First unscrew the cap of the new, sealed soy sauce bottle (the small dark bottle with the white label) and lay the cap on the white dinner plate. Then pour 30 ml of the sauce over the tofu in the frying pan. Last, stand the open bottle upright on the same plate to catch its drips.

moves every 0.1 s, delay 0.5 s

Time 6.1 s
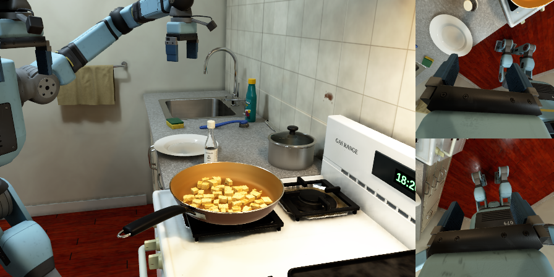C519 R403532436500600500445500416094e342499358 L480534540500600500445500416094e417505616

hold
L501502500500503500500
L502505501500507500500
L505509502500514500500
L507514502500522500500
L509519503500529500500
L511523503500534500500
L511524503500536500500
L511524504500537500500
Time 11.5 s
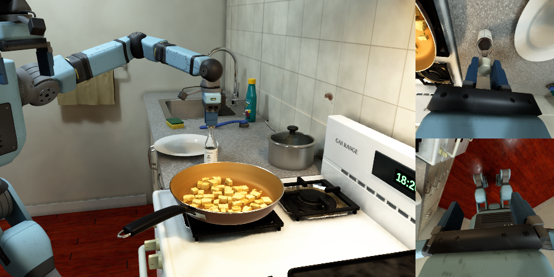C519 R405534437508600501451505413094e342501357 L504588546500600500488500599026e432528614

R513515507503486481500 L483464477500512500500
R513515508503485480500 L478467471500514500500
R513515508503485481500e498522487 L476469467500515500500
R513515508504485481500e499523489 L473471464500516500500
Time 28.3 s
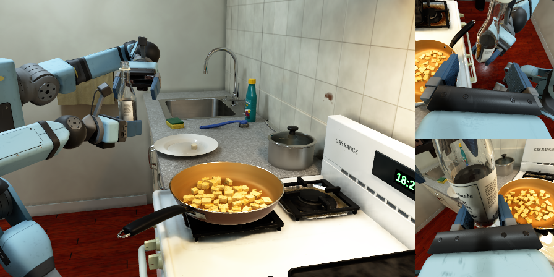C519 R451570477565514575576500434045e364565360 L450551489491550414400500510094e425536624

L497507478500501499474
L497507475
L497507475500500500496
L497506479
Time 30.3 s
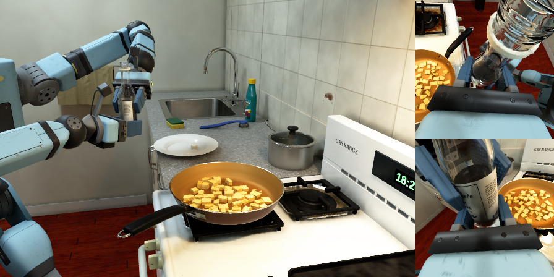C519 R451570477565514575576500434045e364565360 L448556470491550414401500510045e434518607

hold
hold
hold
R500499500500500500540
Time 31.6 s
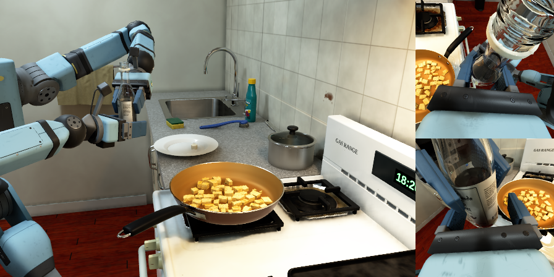C519 R451570477565514575576499434085e364564360 L448557470491550414401500510045e434518607

R490502488 L501498500
R484503481 L503496501
R479505475 L507493503501499499500
R474507470 L512491505502497499500
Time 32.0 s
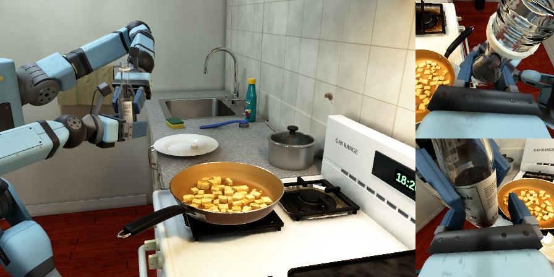C519 R451570477565514575576500435085e364565359 L448557470491550414401500510045e434518607

R473507469 L519490507504494497500
R476506471 L526491509506490495500
R481505477 L532493511509486494500e483461491
R487504485 L537496514511483493500e477447483
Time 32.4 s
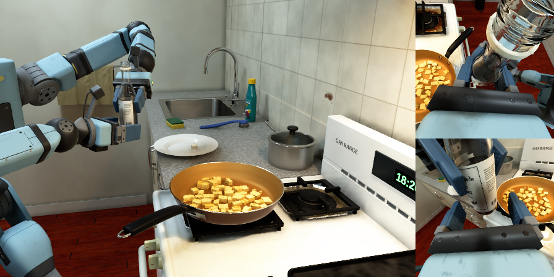C519 R445571470565514575575500434085e357566352 L449556471491550414401500510045e433517608

R492502492 L539497516512481492500
L540498516513480491500
L540501517513482490500e477446459
L541506517512485489500e486461460
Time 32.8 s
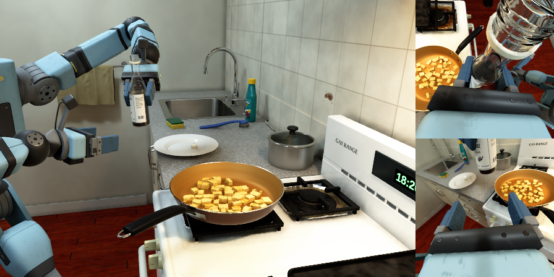C519 R434574457565514575575499434085e344567341 L459552474504557418400505499045e429507607

L541515518512489488500e495473461
L541523518512493487500e505485464
L541528517512496487500e517500474
L541532516512498487500e531523496
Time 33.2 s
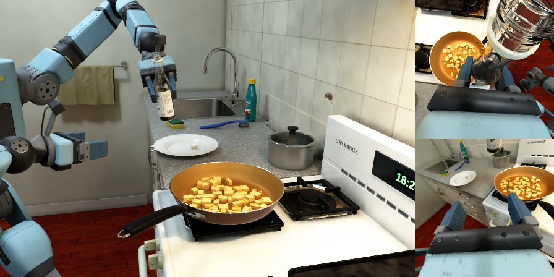C519 R431575454565514575576500435085e342567339 L476551481533568434406520474045e418483593

L542533517512499486500e540545516
L543534519512499486500e538550518
L542533518512499486500e532541507
R499500499 L540531516512499485500e528534497
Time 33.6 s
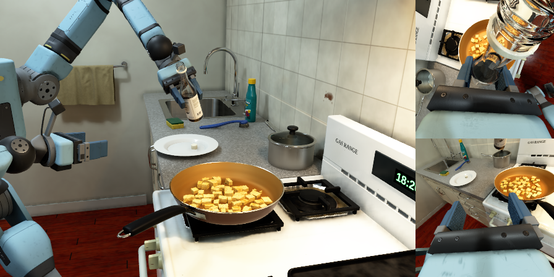C519 R431575454565514575576500435085e342567339 L494559488554570453416543466045e420477579

L538530515512499486500e525530494
L535529515511499488500
L530524513509500489500
L522518509507500492500
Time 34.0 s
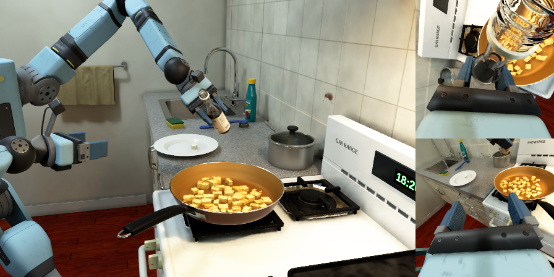C519 R432575454565514575576500434085e342567339 L513573496569564466428564475045e436495583

L512510505504500495500
L504504502502500498500
hold
hold
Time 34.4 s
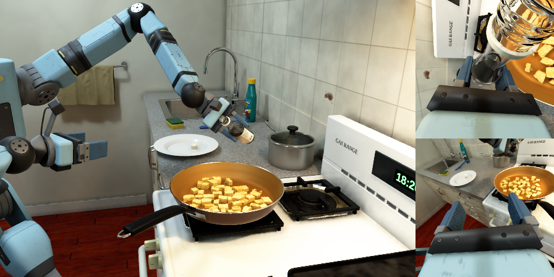C519 R432575454565514575576500434085e342567339 L530586502581554477443581487045e445507580

hold
L500501500502501499500
L502502499504502499500
L504504499508504498500
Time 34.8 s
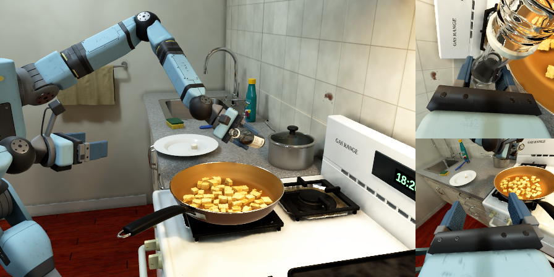C519 R431575454565514575576500434085e342567339 L535590504584550480448585491045e447509579

L505506499511506497500
L506506499513508497500
L506506499515509497500
L506505498515509497500e503498486
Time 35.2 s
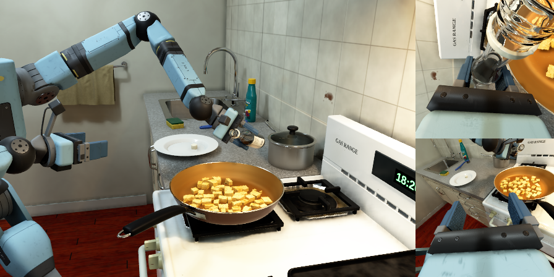C519 R431575454565514575576500434085e342567339 L535590504584550480448585493045e447509578

L506504497514508497500e504503492
L505503497512507497500e504505497
L504501496510506497500e503505499
L502500497507504498500e502503498
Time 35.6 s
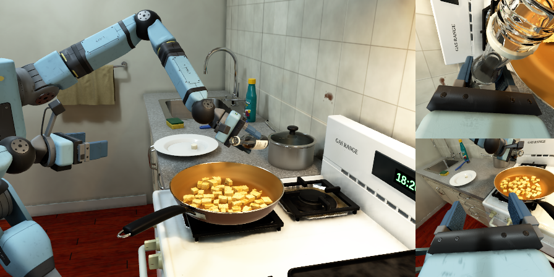C519 R432575454565514575576500434085e342567339 L538593504584550480452587514045e449507572

L500500497505503499500
L499499497e501501499
L499499497e501504503
L499500497e501506505
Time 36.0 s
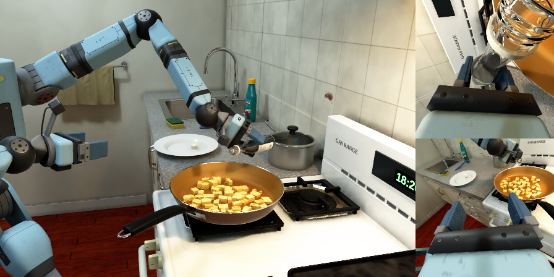C519 R432575454565514575576500434085e342567339 L540595502584550480459584536045e450509569

L499499497e501506505
L498499497e501503502
L498499497e501501500
L498499497
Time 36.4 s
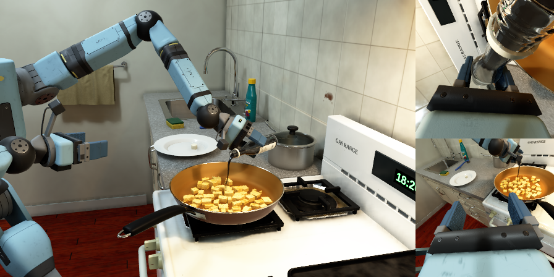C519 R431575454565514575576500435085e342567339 L540595501584550480462582543045e451510569

L499500497
L499500497
L498499497
L498499497
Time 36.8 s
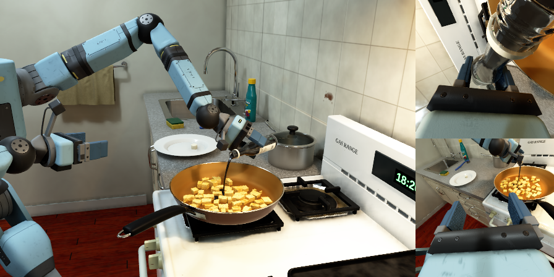C519 R431575454565514575576500435085e342567339 L540595499584550480462582543045e451511570

L499499497
L499500498
L498500498
L498499497
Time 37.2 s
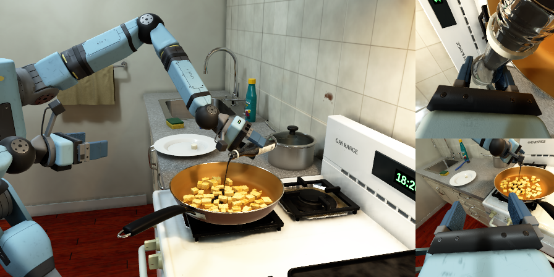C519 R432575454565514575576500435085e342567339 L540595498584550480462582543045e451511569

L499499497
L499499497
L499500497
L498500497
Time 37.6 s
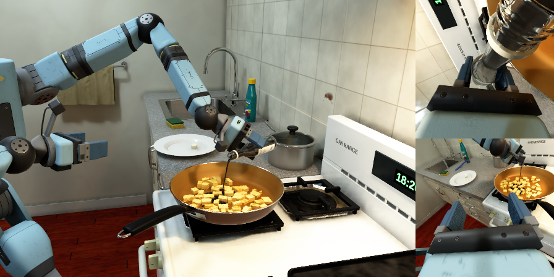C519 R431575454565514575576500435085e342567339 L539595497584550480462582543045e451511569

L498499498
L499499498
L499499497
L499499497
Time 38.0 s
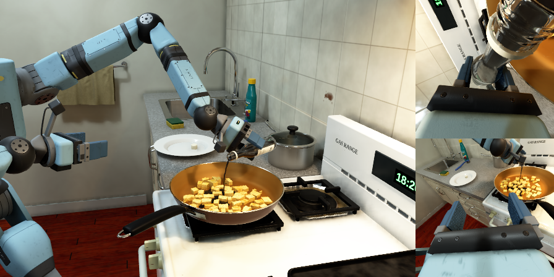C519 R431575454565514575576500435085e342567339 L538595495584550480462582543045e452511567

L499499497
L498499497
L498499497
L498499498498499500500
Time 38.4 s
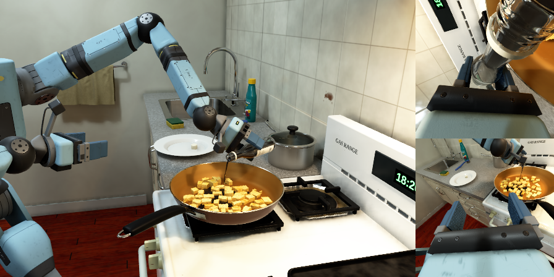C519 R431575454565514575576500435085e342567339 L538595494584550480462582543045e452511567

L498499499496497501500
L496498501493496502500
L495498502490495502500
L494497503487492502500
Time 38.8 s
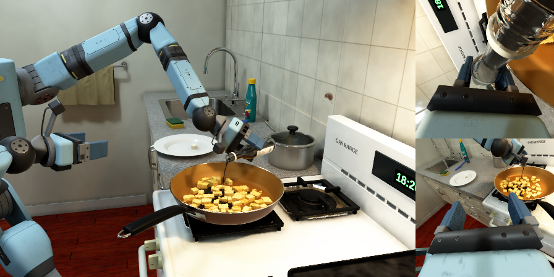C519 R431575454565514575576500435085e342567339 L537595493584550480462582543045e452510566

L493495503485491503500
L493493503484491504500e497504514
L493491502483490504500e496501512
L492489500483490503500
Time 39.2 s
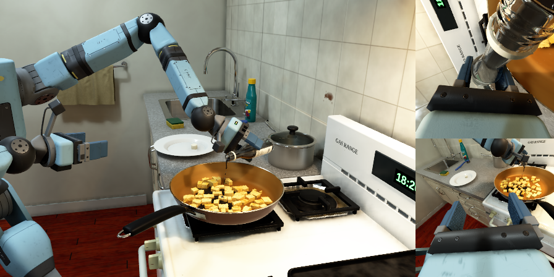C519 R431575454565514575576500435085e342567339 L536595493584550480458584534045e452512569

L492488500484490503500
L493490501485491503500
L494491501487493503500
L496494500491495502500
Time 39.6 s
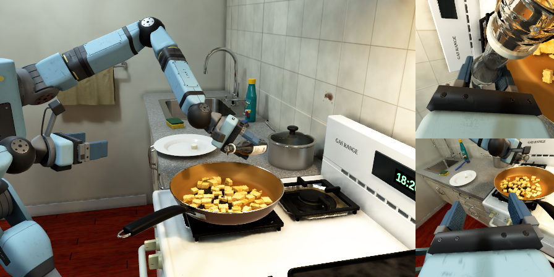C519 R432575454565514575576500435085e342567339 L533593494584550480450587508045e451514576

L497496500494497501500
hold
L500499500499499500500
L500499500
